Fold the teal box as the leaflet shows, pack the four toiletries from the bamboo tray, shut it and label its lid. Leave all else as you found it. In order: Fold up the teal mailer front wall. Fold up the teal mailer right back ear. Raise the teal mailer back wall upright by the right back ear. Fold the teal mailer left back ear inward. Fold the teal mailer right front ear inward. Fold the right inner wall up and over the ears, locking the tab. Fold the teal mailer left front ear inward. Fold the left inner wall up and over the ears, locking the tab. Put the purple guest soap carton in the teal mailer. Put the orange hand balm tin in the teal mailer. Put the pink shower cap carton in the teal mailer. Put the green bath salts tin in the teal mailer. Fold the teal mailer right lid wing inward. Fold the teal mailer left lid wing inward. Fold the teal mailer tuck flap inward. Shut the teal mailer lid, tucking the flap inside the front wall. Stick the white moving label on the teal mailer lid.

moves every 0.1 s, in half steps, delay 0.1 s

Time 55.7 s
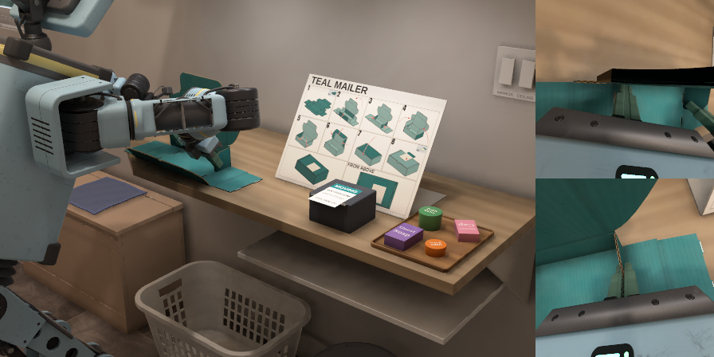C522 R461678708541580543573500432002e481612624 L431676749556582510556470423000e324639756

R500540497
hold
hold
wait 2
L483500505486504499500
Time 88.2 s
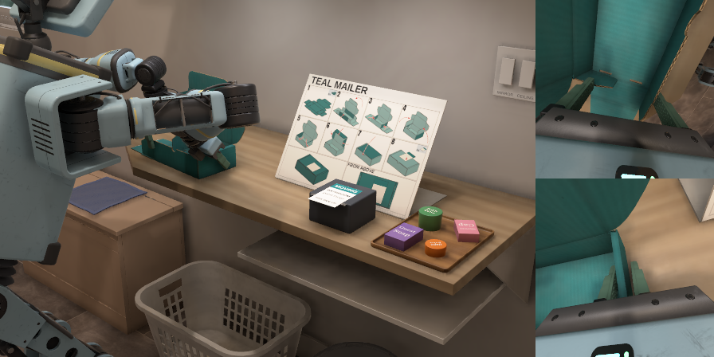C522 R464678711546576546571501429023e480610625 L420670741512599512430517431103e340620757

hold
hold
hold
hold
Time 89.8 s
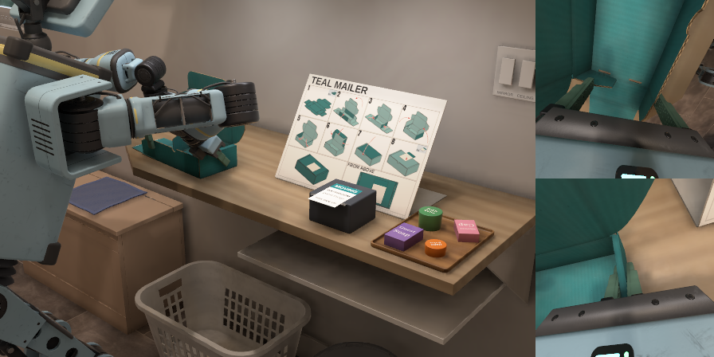C522 R465677712549574546569500428009e479609626 L420670742513598512430517431103e339620757

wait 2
R501530499500500500507
hold
R501534499
R501536499499500501507
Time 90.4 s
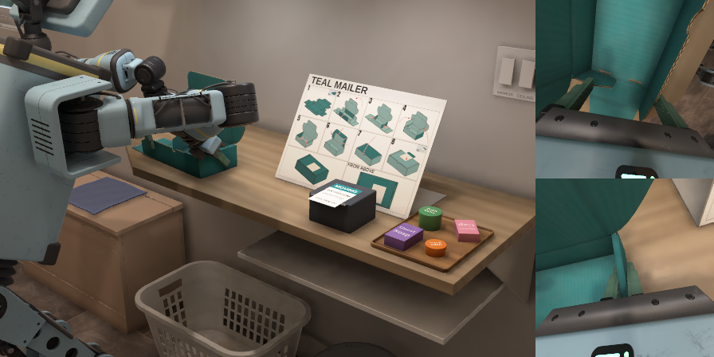C522 R465677712549574546569499428010e479610627 L420670742513598512430518431103e339620757

R501540499
R501542499
R501544499
R501546499
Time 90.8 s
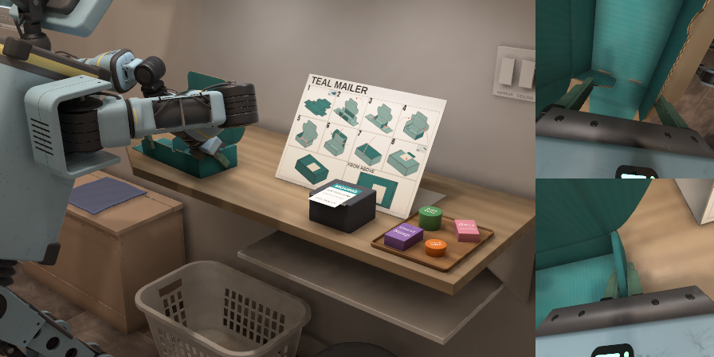C522 R465678712548575546569500428010e479610627 L420670742513598512430518431103e339620757

R503546500
R503546500
hold
hold
hold
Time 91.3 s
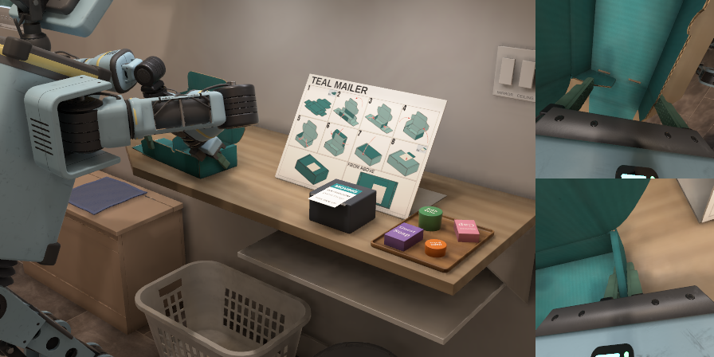C522 R465678712547576545569500428009e479611626 L420670742513598512430518431103e339620757

hold
hold
R503546500504500496509
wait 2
R503546500
hold
R504548499
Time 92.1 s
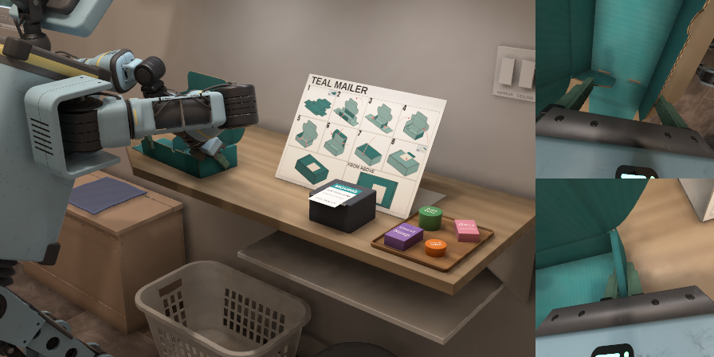C522 R465679712546576545569501428010e480611626 L420670742513598512430518431103e339620757

hold
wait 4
L501510501497500506496
L503510503497500506494
hold
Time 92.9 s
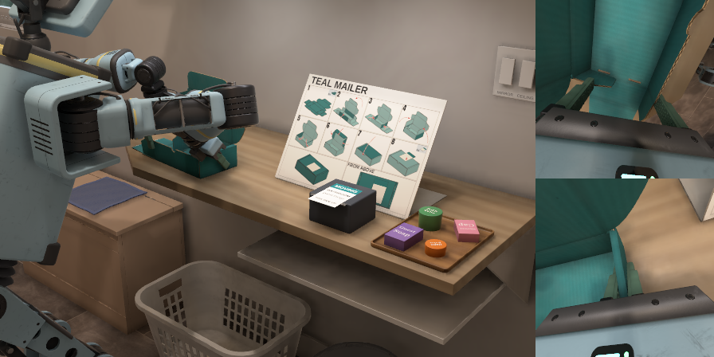C522 R465679712546576545569501428010e480611626 L420670742512598513429517431101e340620757

L503510506
hold
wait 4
R506536503
R506524503e497508506
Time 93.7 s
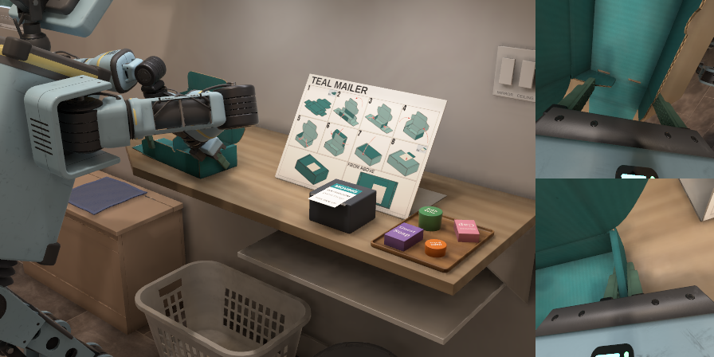C522 R465679712546577545569501428010e480611626 L420670742512599512429517431098e340620756

R507514504504498493500 L505510506
R505504506 L504510507497498503503
R504500504504498493509 L504510504
R504500504 L504508504
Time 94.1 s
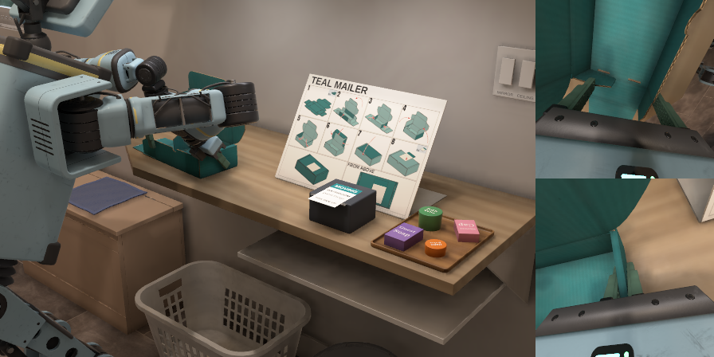C522 R465678712547576544569500428010e479610627 L420670742512599512429517431101e340620756

R501500504 L503508503497500503500
hold
hold
hold
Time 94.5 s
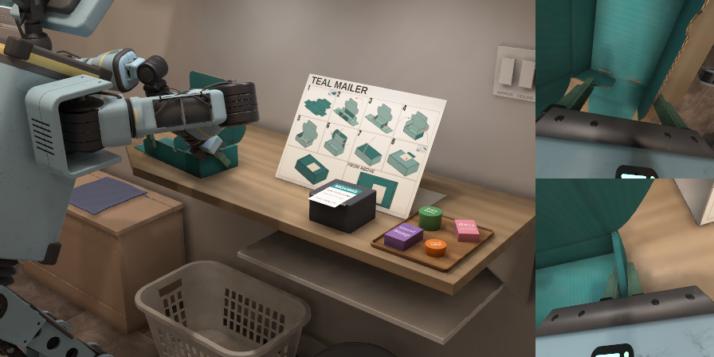C522 R465678712548575545569499428010e479610627 L421670743511599512430516431101e340620756

hold
R503500503503500497510 L500508503497500503507
R506498503503502497504 L500506503
R504498502 L500504500499500501500
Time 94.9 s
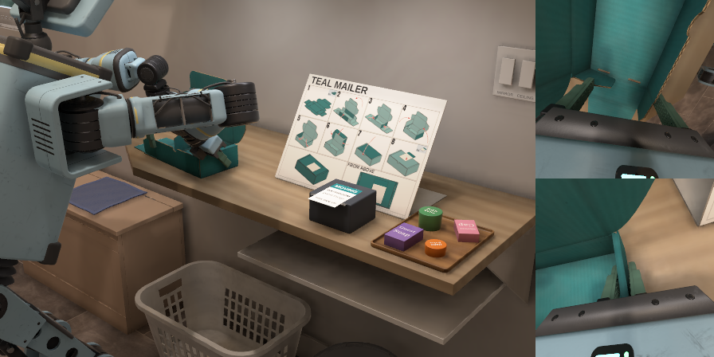C522 R465677712548575545569500428019e479609627 L421670743511599511430516431108e340620756

R504498502 L500504500
hold
hold
R500502500500500500500
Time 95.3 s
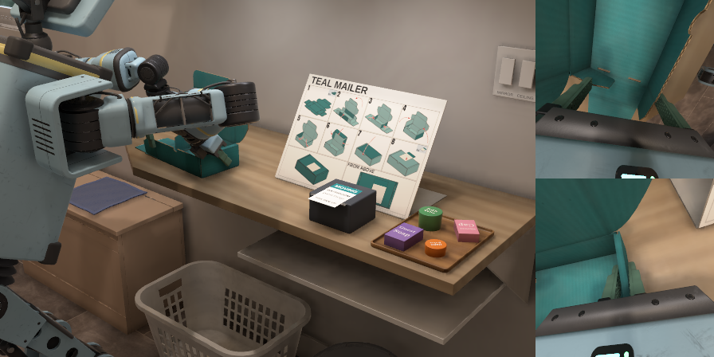C522 R466677712549574546569500427014e479609627 L421670743511599511430516431108e341620756

hold
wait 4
R500500497
hold
R499502499
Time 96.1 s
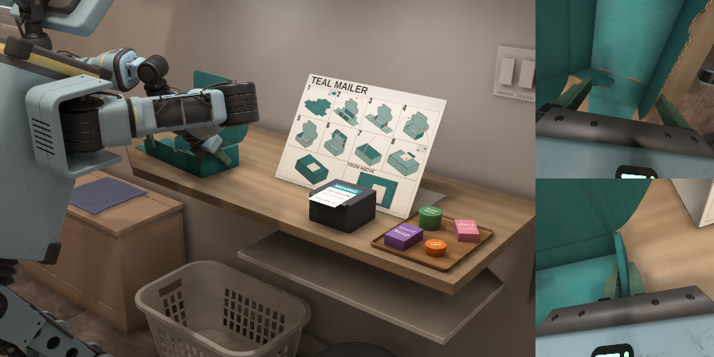C522 R466677712549574546569500427014e479609626 L421670743511599511430516431108e340620756

hold
hold
R503500500497504497496
R504498502495506494493
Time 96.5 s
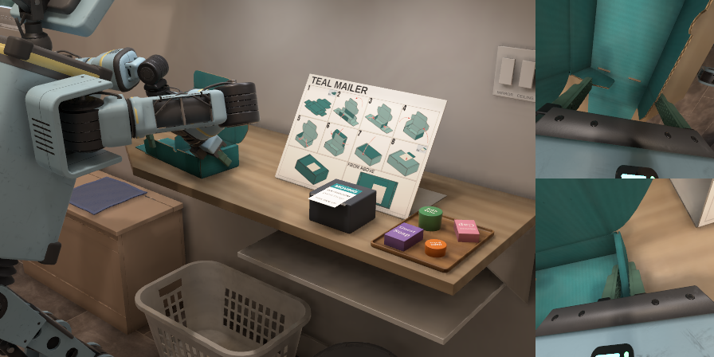C522 R466677712549574545568499427014e479610626 L421670743511599511430516431108e340620756

R506498500497504497493
R506502497500500500495
R506504497501498501500
R503504500503496503500
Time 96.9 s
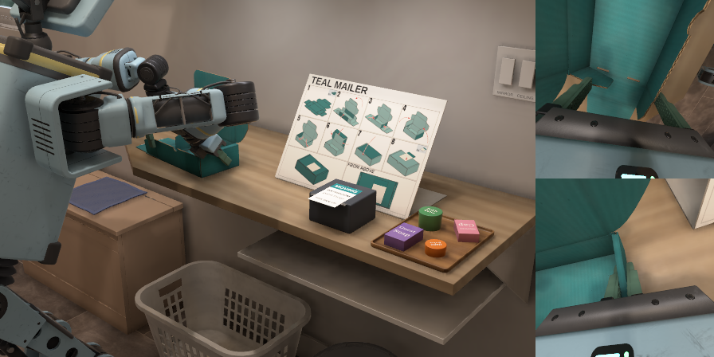C522 R466676712550574544568498426009e479609627 L421670743511599511430516431108e340620756

R500506500
R499510501 L500504500
R499516501 L501504501
R497522500
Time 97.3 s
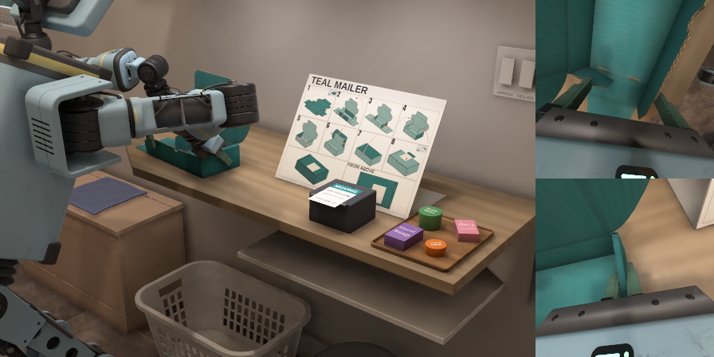C522 R467677712550574546568499427009e480610626 L421670743511599511430516431108e341620756

R497524500
R497526500e498506504
hold
hold
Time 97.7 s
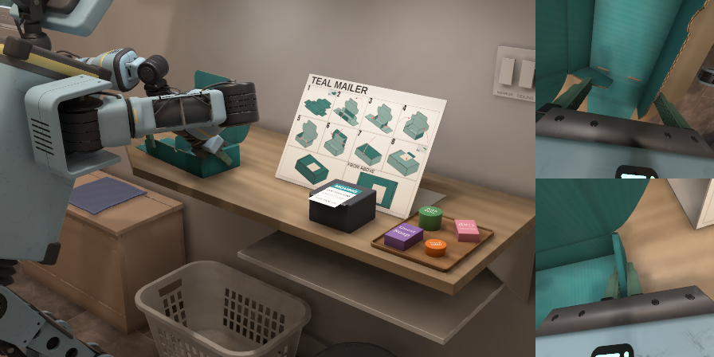C522 R467677712550574546568499427009e479610626 L421670743511599511430516431108e341620756

hold
R497528500500498503508
R497530500
R497534500
R499534501 L503504503499500501497
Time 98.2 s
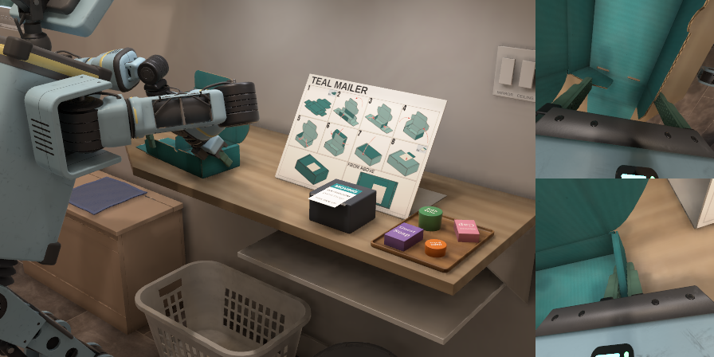C522 R467677712549574545568499427010e479610626 L421670743511599511430516431108e341620756

R499538501
R499540501 L504506504499500501497
R499542501
R500544500503498497508 L504506504
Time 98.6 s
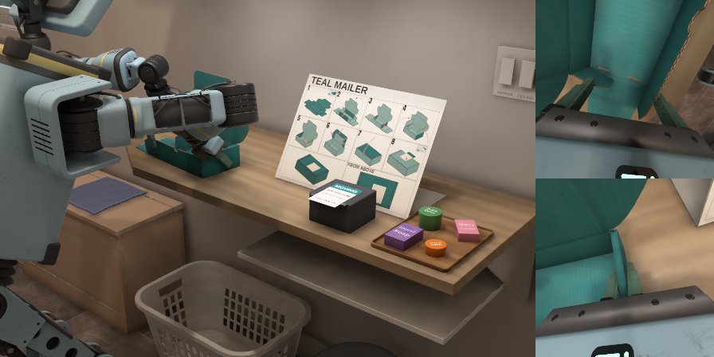C522 R467678712548575544568499427010e479610626 L422670743511599511430516431103e341620756

R500544500
R501546501
R501544501
hold
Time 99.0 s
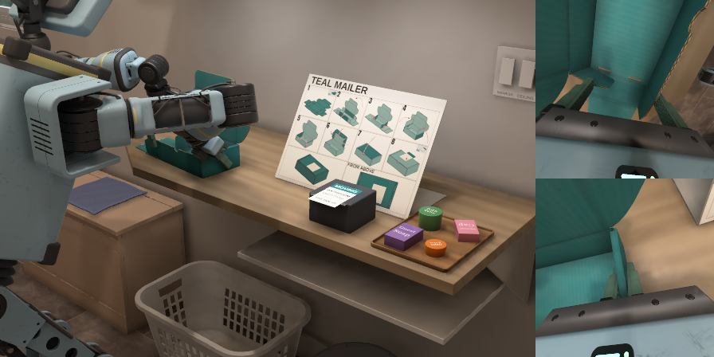C522 R467679712548576544568499427010e479610627 L422670743511599511430516431103e341620756

hold
hold
hold
hold
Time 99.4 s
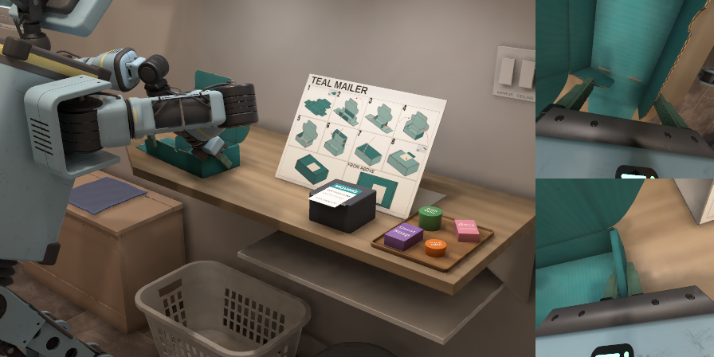C522 R466679712548576544568500427010e479610627 L422670743511599511430516431103e341620756

hold
hold
hold
R501542501506498495500
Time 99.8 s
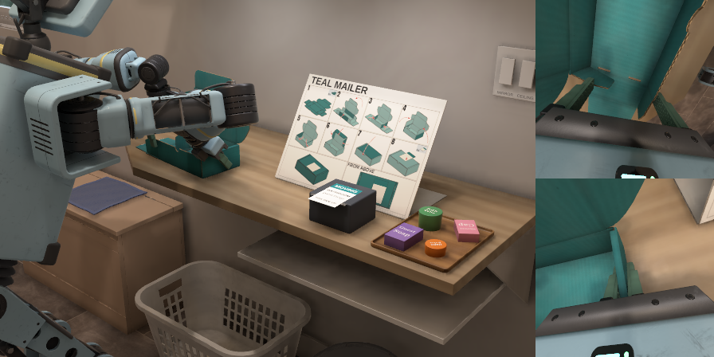C522 R466679712547577544568500427010e479610627 L422670743511599511430516431103e341620756

hold
hold
hold
R501540501504498493490
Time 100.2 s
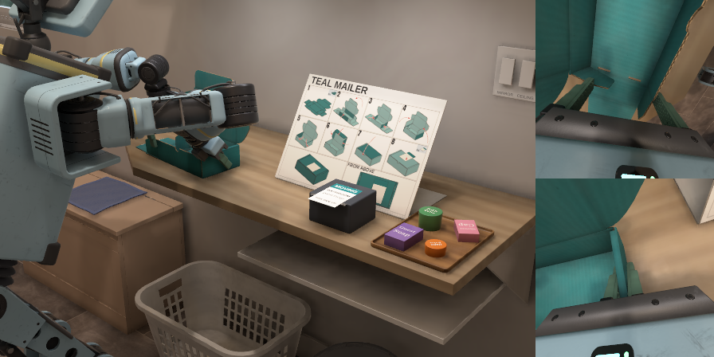C522 R466679712547577544568500427010e479610627 L422670743511599511430516431103e341620756

R501534501
R501530501503498492500
hold
R501528501
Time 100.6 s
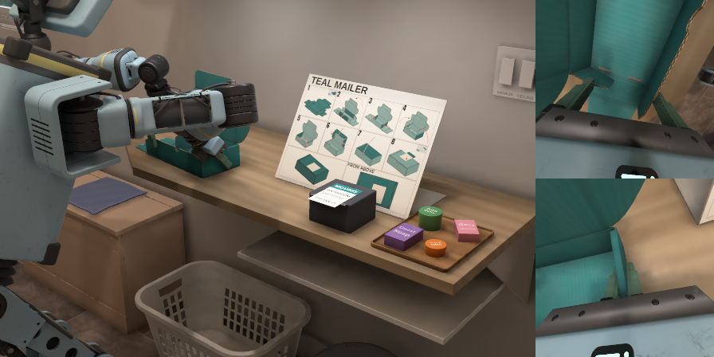C522 R466679712548577543568499427009e479610627 L422670743511599511430516431102e341620756

R501526501
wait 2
L496490501499494501494
L489478500496488501477
R501526501 L486474499493480498500e487484507
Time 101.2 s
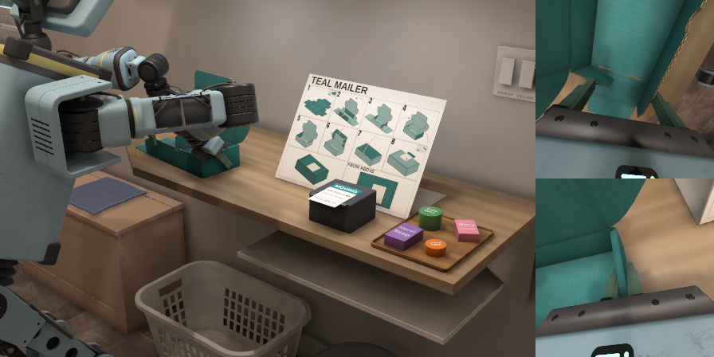C522 R467679712548577543568499427009e479610627 L421668743510599511432515428091e341619756

L486476502494470497478
L483484502493466498500
L483488502492466497482
L483492499492466497500
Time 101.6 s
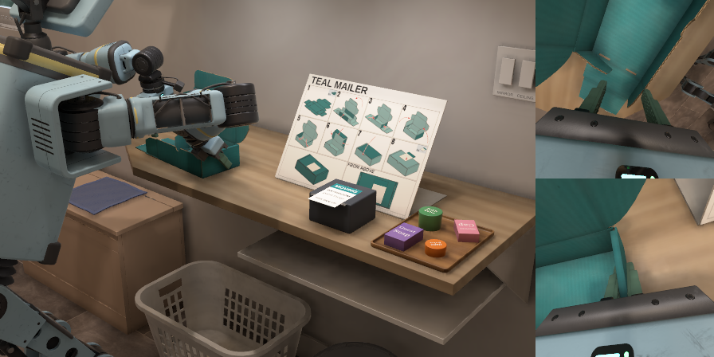C522 R466679712548577543569498427009e479610627 L417663743510599508450512414055e338617758

R503526500 L483494499493468498491
L482498498493470498500
L482502495493468498490
L480506494492466500500
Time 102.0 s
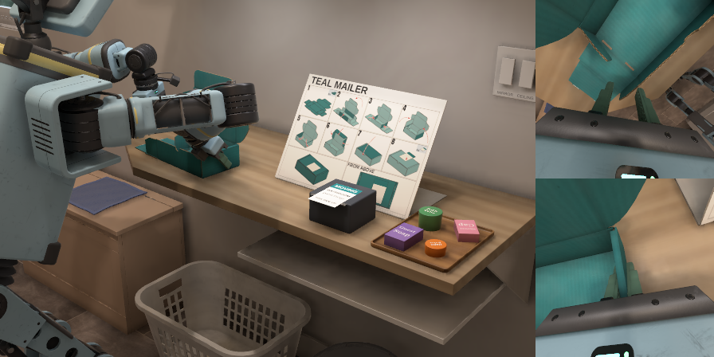C522 R466679712547577543569498428009e479610627 L412662742511599506473509404032e333618759

L479508492490466498491
L478508494492464497500
L479508495492464497490e474504505
L479508495493464498500
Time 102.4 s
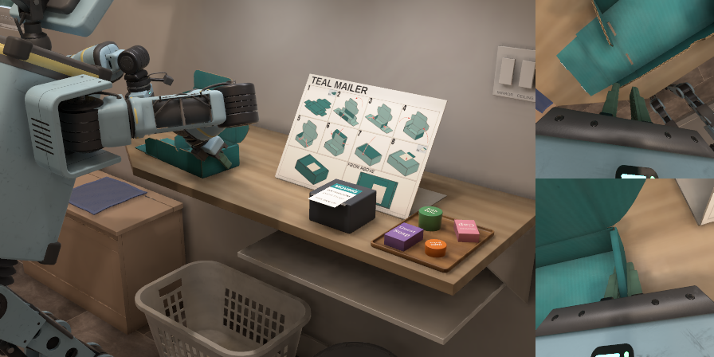C522 R466679712547577543569498428009e479610627 L407663740512599503500503400013e328621760

L479508495493466498490
L482510495493468498500
L487512495493470498500
L492514497493472498500
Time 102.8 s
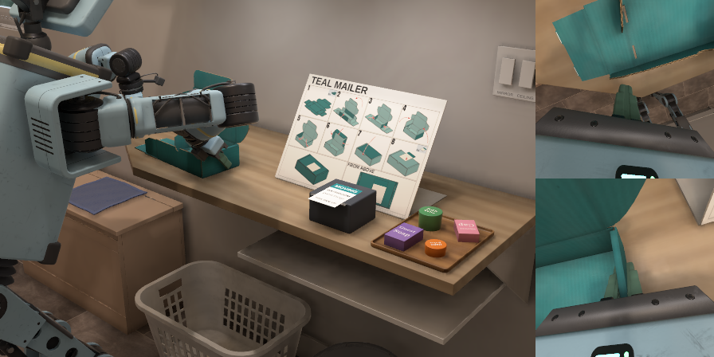C522 R466679712547577543569498428009e479610627 L403665739513599501525497403000e323622760

L494514497493474498500
L499518499493472498500
L500520500493470498500
L503524500493466498500
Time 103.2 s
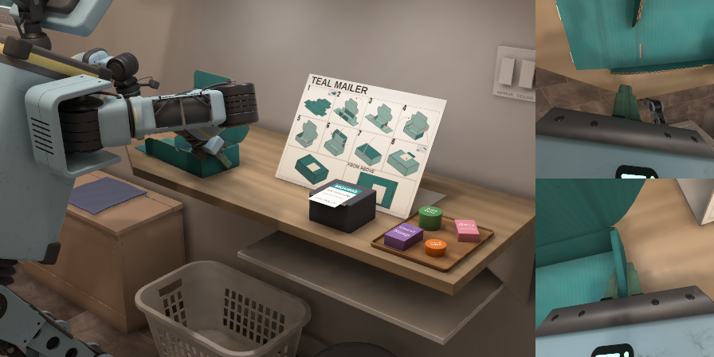C522 R466679712547577543569498428009e479610627 L402668738515599499546492411000e320625760

L506528500492466497500
L508538503494472497500e494516497
L510544510496480498500e497516497
L519530523494488497500e499512499
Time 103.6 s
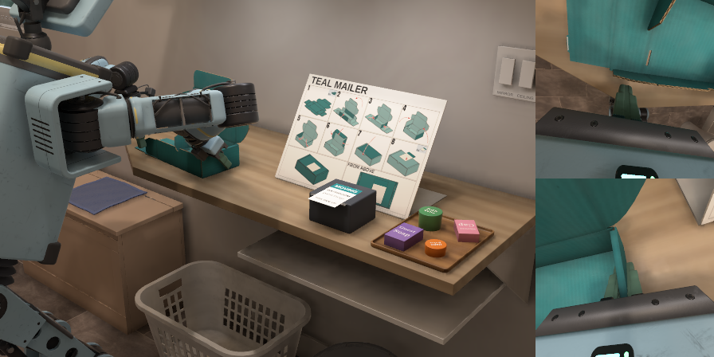C522 R466679712547577543569498428009e479610627 L402675738517598498565487425000e319628760

L527512538493496496500
L537502537493502496500
L546502529493502498500
L552502517494500503500
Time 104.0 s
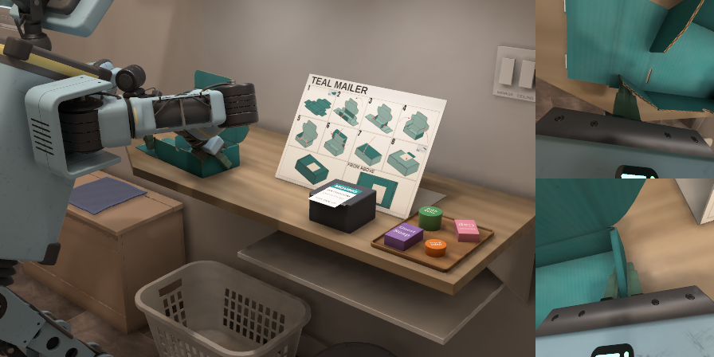C522 R466679712547577543568498427009e479610627 L409678744520598493566481427000e321630759

L555504506494500505500
L554504491495500510500
L548502478495500513500
L538500467494500511500
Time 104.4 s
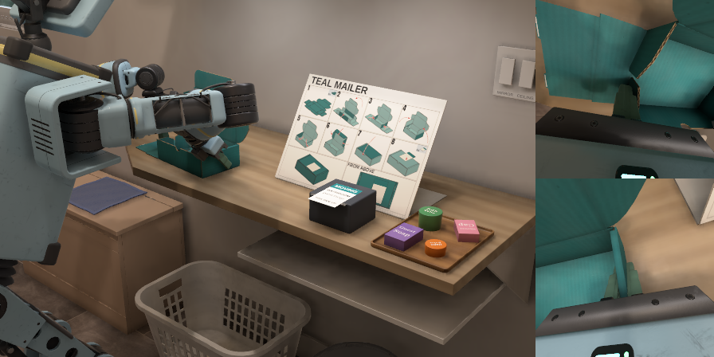C522 R466679712547577543568498427009e479610627 L420678744514598489567482428000e334630757

L530502464491500508500
L518502464491500508500
L508500462493500507500
L503500465e510498496
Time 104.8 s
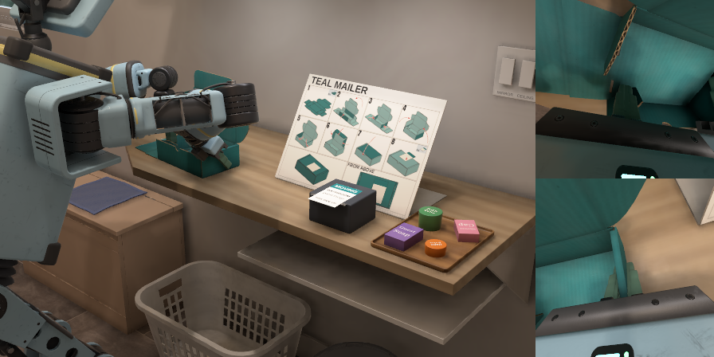C522 R466679712547577543569498427009e479610627 L425678736507598483568483429000e344630753

L497496473
L499472501501500501500
L503446530504500504500
L500442547506500503500
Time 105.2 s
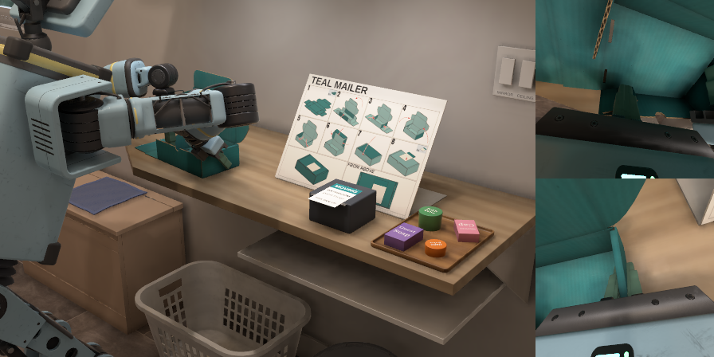C522 R466679712547577543569498428009e479610627 L425673733506598484569484429000e345629752

L488456552506500503500
L477478560506500503500
L471496565506500503500
L461514572507500504500e463492516
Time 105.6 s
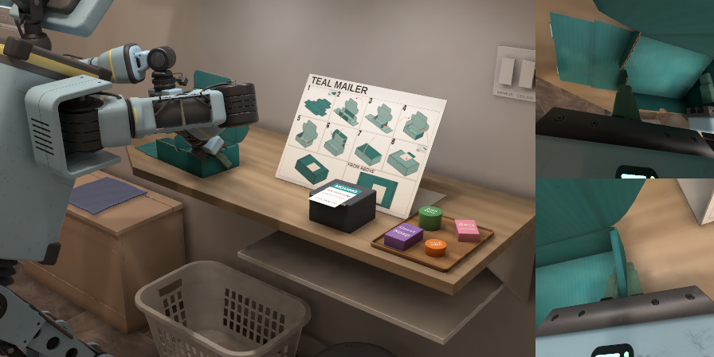C522 R466679712547577543569498428009e479610627 L421665745504599488569489428000e344623755

L450526579507500504500e454496518
L443532580507500504500
L442536579508500503500
L449534572508502503500
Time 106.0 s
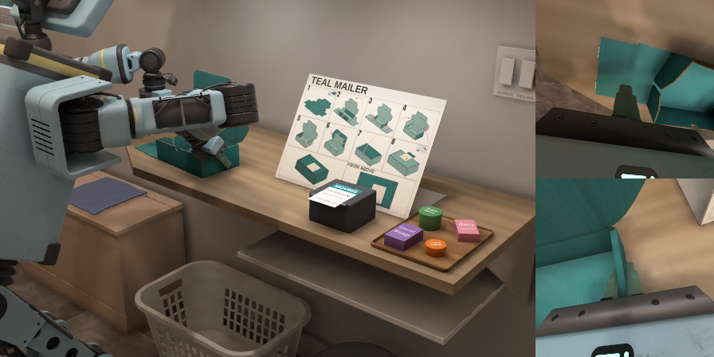C522 R466679712547577543569498428009e479610627 L409670762501600493569494428000e334622758

L457530559506502503500
L472526537503500503500
L487524521503500503500
L495526510504500502500
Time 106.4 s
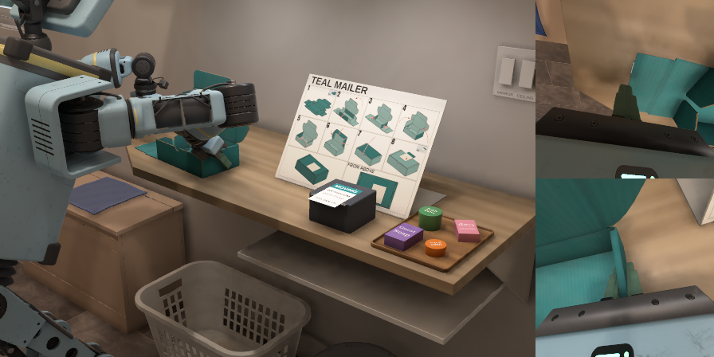C522 R466679712547577543569498428009e479610627 L401676773499600497569498427000e326624760

L497528506
L500518503
hold
L501502501
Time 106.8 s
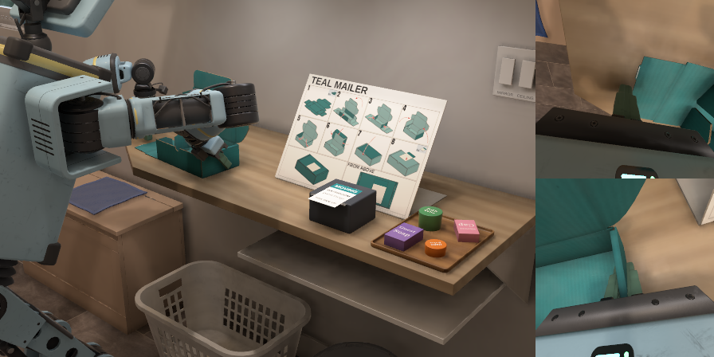C522 R466679712547577543569498428009e479610627 L400681774499600498569500427000e325626759

L501502501
L506500497
L528490480500500489500e497496500
L549482462501500477500e497500500
L560486453500500473500e501506499
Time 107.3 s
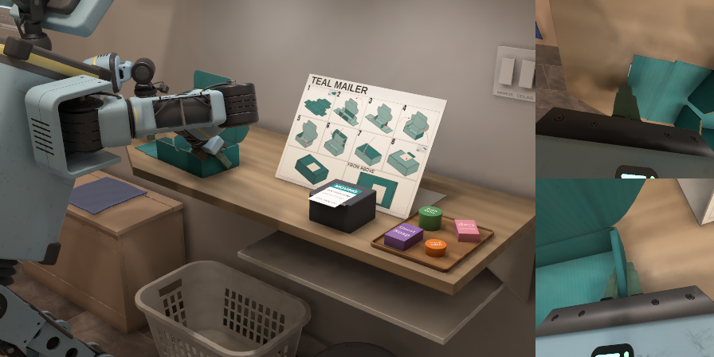C522 R466679712547577543569498428009e479610627 L404679770505600499569496427000e325626759

L564496449497500473500
L567498446497502473500
L569500444498502474500
L560504450498502483500
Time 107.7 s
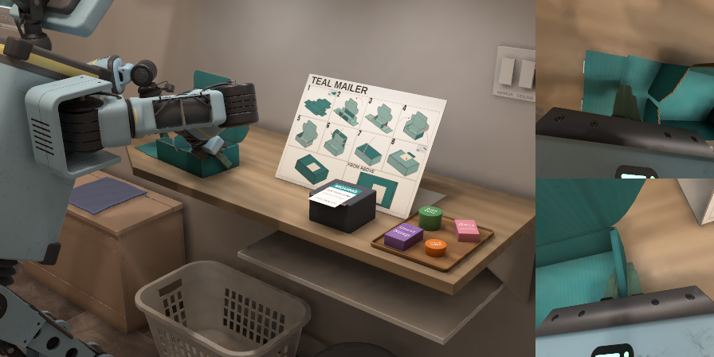C522 R466679712547577543569498428009e479610627 L418677759525597498566481427000e327629759

L548506458497502491500
L537504469
L526506475
L516504488
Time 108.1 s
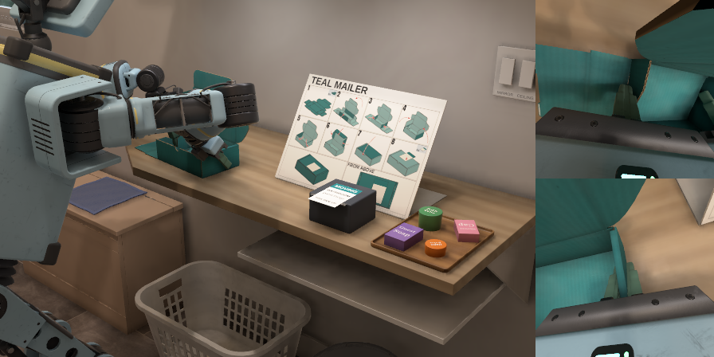C522 R466679712547577543569498428009e479610627 L427678750531595496564477427000e333632756

L501502501e500492503
L471498527501498507500
L442496552504498516500
L430496563502498520500
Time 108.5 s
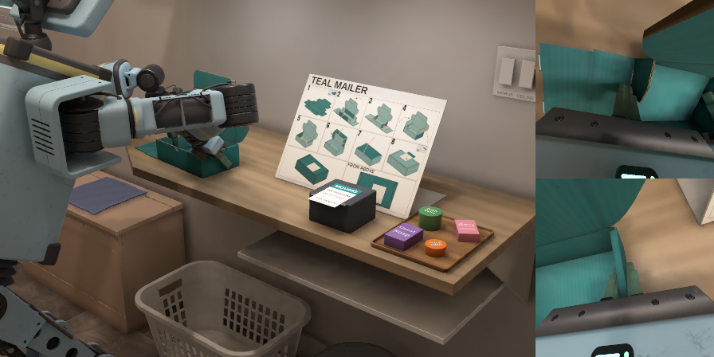C522 R466679712547577543569499428009e479610627 L424678753527596498565480427000e333630757

L427498562501498521500
L427498560502498523500
L430500560502498523500e473480509
L443502547501500518500e479482506
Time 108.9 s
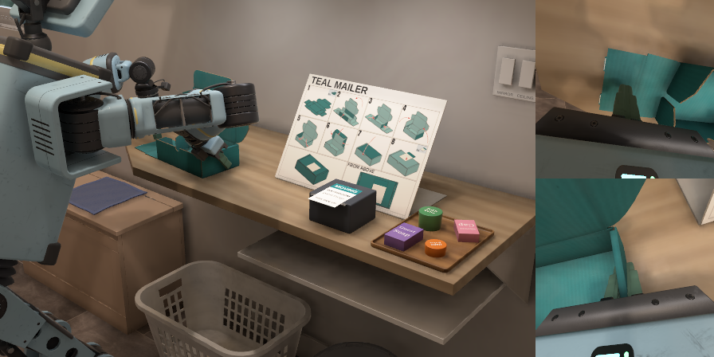C522 R466679712547577543569499428009e479610627 L407677766512599499568492428000e325627759

L459502535501500513500e486486505
L477506522501500510500e493496501
L490510512
L496516507501500504500
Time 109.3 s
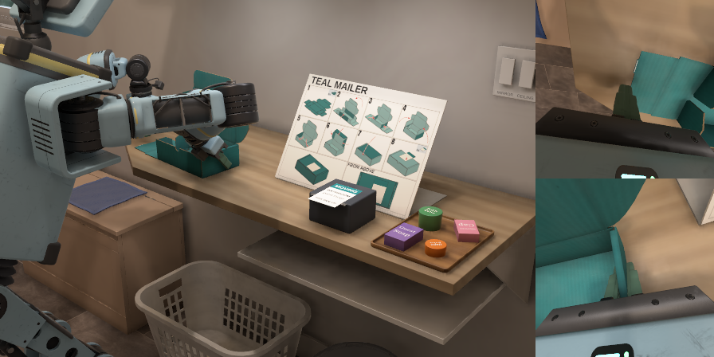C522 R466679712547577543569499428009e479610627 L399677772503600500569498428000e322624760

L497522506500500506500
L500516503
hold
L500502503501498501500
